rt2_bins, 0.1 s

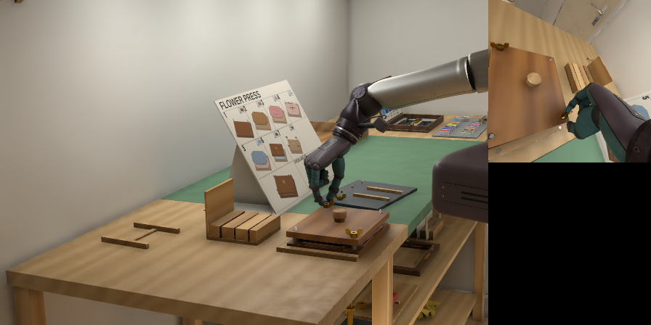R 577 -102 58, 0 0 -100, 35 94 0, 6, tips 1 30 122, 17 58 124, 6 45 62, -10 43 56, -22 42 51. Base. Camera -477 1110 505, 72 -66 -22, -68 -73 -4

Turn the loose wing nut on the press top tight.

0 129 128 134 128 128 126 239 134 129 129 128 130 128 128 127 133 128 127 132 128 127 131 128 128 128
